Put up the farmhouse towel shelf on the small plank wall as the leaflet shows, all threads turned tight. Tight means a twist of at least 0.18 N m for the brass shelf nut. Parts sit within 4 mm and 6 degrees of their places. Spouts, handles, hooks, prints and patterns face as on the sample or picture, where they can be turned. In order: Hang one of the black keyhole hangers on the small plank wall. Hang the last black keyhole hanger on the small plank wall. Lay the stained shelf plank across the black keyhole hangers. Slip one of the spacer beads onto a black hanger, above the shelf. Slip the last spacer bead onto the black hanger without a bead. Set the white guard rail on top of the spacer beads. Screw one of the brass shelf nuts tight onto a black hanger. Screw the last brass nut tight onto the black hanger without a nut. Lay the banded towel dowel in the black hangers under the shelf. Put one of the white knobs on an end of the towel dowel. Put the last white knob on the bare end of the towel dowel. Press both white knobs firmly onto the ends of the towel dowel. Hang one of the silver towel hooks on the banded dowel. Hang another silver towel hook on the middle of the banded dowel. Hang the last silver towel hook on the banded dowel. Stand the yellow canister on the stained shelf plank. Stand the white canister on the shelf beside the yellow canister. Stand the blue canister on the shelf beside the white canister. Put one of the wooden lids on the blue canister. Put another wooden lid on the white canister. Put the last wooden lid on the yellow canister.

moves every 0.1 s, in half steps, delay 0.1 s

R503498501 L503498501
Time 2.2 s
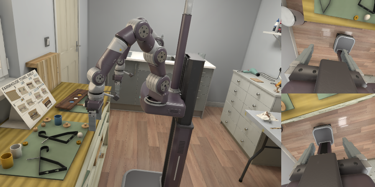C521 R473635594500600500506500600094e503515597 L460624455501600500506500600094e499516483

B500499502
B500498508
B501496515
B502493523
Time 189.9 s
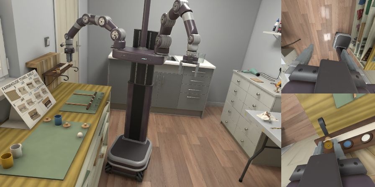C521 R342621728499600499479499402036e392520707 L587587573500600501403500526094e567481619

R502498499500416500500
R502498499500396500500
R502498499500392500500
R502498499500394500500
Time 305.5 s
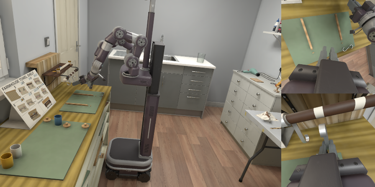C521 R360665691411546500500500600011e427572697 L413644635469587538543477587014e466534619

R465496501
R467486502
R473476501 L503498503
R479470501
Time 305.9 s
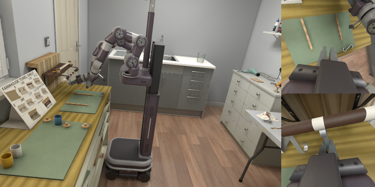C521 R352664691411546500500500600011e425573698 L413644635469587538543477587014e467534619

R488470502
R496474501
R502478499
R506482500502500499500
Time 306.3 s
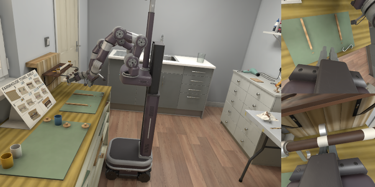C521 R348658691411546500500500600011e425568699 L413644635469587538543477587014e467534620

R511482501
R515486501
R517490501
R519498500
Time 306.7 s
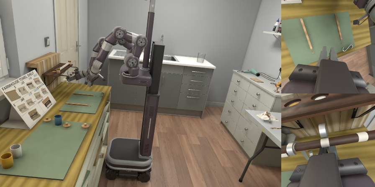C521 R350655691411547500500500600011e427564699 L413644635469587538543477587014e467534620

R519502500
R517508501
R513512500
R511512501
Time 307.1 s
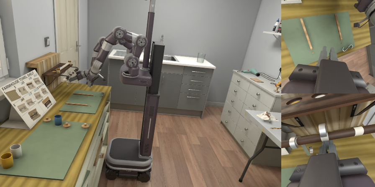C521 R354656691411547500500500600011e428564698 L413644635469587538543477587014e467534620

R507510502
R504508501
R503506501
hold
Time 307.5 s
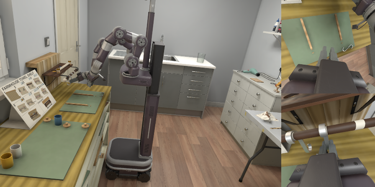C521 R355658691411546500500500600011e427566698 L413644635469587538543477587014e467534620

hold
hold
hold
R503500501500500500513 L503500503497502497500
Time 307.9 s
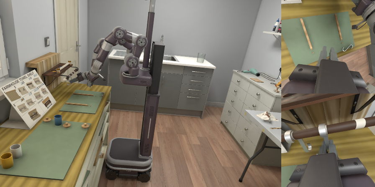C521 R355659691411546500500500600011e427567698 L413644635469587538543477587014e467534620

L505504509494506494500
L509508516489512487500
L515512520484518482500
R500498500 L519516525476526478500
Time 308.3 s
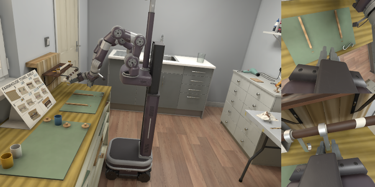C521 R355659691411546500500499600024e427567698 L414646637476590535546479586014e463533621

R502496499 L520518529471530476500
R509494501 L518518530467532475500
R520488502 L518518530464532480500
R536480507497498499500 L515520533468530494500
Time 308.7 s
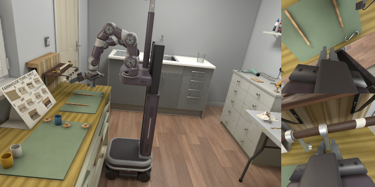C521 R356659691411547500500499600024e428566698 L418650643499598518561487578014e448529629

R553474514496498499500 L511520539477528508500
R568474534493496498500 L506520544494520527500
R576476553489492493500 L504520549512512542500
R582480570487496487500 L502518552521510550500
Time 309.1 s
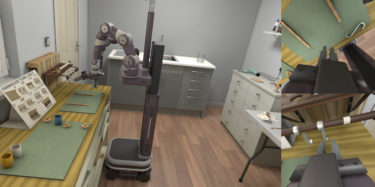C521 R367654695412548497498503600024e431559700 L420655651495600502576503565014e444530642

R585484579491502478500 L501516552523510549500
R587486585497510465500 L501514552526510548500
R590488588504516454500 L504514551527510544500
R592488587506520448500 L510516549518510523500
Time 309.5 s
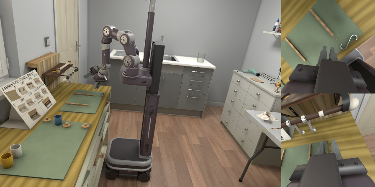C521 R385650712421562494500509600024e436546715 L420659663462590520577519561014e446537649

R594488587503524446500 L514522548506510500500
R597486588499526446500 L518528547491510478500
R597486588495528447500 L522528541477510463500
R598484586491530446500 L525526538471508457500
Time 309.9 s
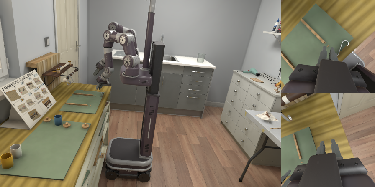C521 R405648731451587506519504598024e446530726 L423665674461588527581519556014e447544657

R597482582489532449500 L525522536472508459500
R587482570489530455500e519484525 L521518531475506464500e483510544
R569484557486526463500e525492538 L516514524478504472500
R548486543487520475500e518496534 L514510516484504482500e496512518
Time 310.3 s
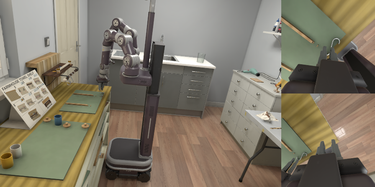C521 R425645747486599506540500591024e453523735 L427670682490599508587504549014e445544666

R533492523493512485500 L511504509491502490500
R518494509497506492500 L507500502496502495500
hold
hold
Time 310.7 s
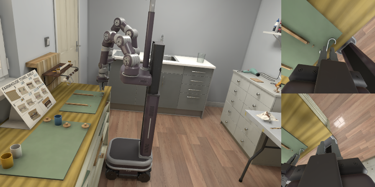C521 R432643754499600499550501587024e456522740 L429672685500600499589500546014e445547670

hold
L501498497
hold
L501498496
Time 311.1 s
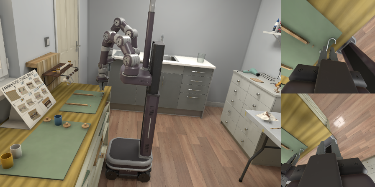C521 R432643754499600500550501587024e456522741 L429672685500600499589500546014e445547670

hold
hold
L501500497
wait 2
L503508497
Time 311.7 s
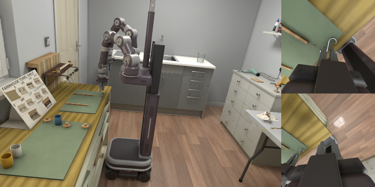C521 R432643754499600500550501587024e456522741 L429672684500600500589500546014e445547669

L503522497
L501536497
L502542499
L502534499
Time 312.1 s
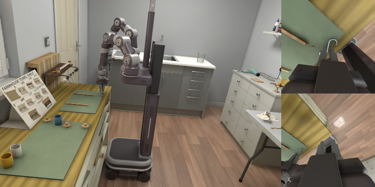C521 R432643754499600500550501587024e456522741 L429677684501600499589500546014e443551671

L501522497
L501512497
L502506499
hold
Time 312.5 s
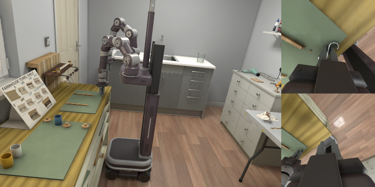C521 R432643754499600500550501587024e456522741 L429683684501600499589500546014e442557672

hold
hold
R499498492499500503503 L501498497500500500487
R496496480497498505500
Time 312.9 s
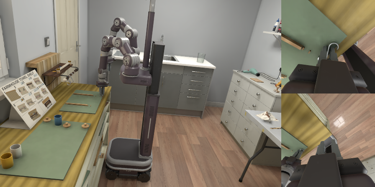C521 R432643754499600500550501587024e456522741 L429683684500600499589500546013e442557672

R492496463492496509500
R488494445488494515500
R482494428484492520503
R478492415478490524500 L502496499
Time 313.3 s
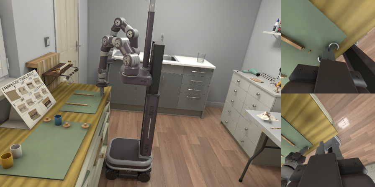C521 R429643745491599493546511588027e457521738 L429683684501600499589500546002e442557672

R476490403473488526500 L504486499
R475490399471486527500e534520470 L501472497500498500500
R474490397471486527500e512516479 L494452496506492498500
R474488397470484525500e499514484 L484436490511484496500
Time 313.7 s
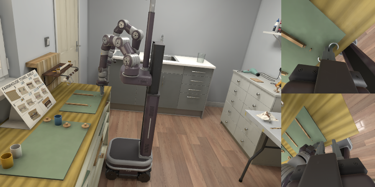C521 R424642724475593473534535587027e465525730 L429679684501600500588499547002e442554671

R474486397470482523500e487514487 L472428484518470492500e492440437
R478486396468482523500e477520489 L460426480528458489500e492470463
R479486398467482521500 L450424477535454491500
R479486399466482520500e458528489 L447422473537454492500
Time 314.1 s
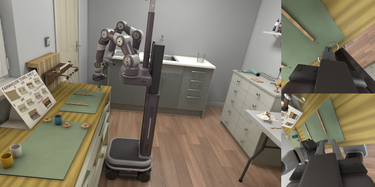C521 R418639702466580450516557580027e463528726 L422663681504598517573485567002e441542659

R482486401466482520500 L448420475539452491500
R482488407468482517500 L446422476537454492500
R486488420471482514500 L448426477534460495500
R492488437476486510500 L456436481531466498500
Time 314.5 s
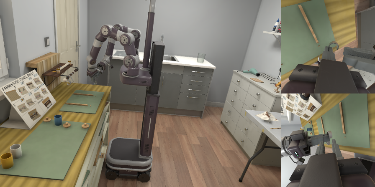C521 R414637681466561429498575566027e455535722 L410646676499589545546461580002e444534641

R495492460484492508500 L470454487523476499500
R496494476491494505500 L482472491512488498500
R500496487 L492486496506494500500
Re525514500 Le509506497
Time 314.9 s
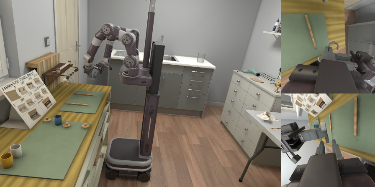C521 R413636673468553421490581558027e451540720 L403637673492582557533449579002e446531633

R503498501498500501500e525512500 Le506506500
hold
R502498499
hold
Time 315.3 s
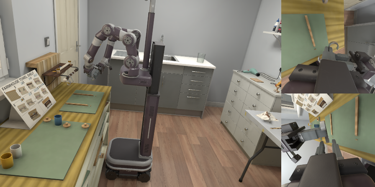C521 R413635673468552421490581557027e455541720 L404637673491582557532448579002e447532632

hold
L503500501
L503500503
hold
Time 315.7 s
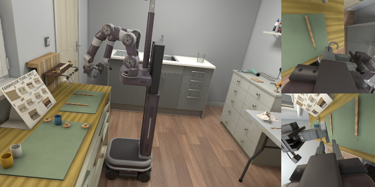C521 R413636673468552421490581557027e455541720 L403638673491582557532448579002e447532632

hold
hold
R499504492
R496510482
R494514477500498500500
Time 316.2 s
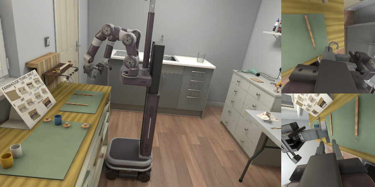C521 R412636673468552421490581557027e454542719 L403638673491582557532448579002e447532633

R494514477
R495512478
R496510482
R498506488
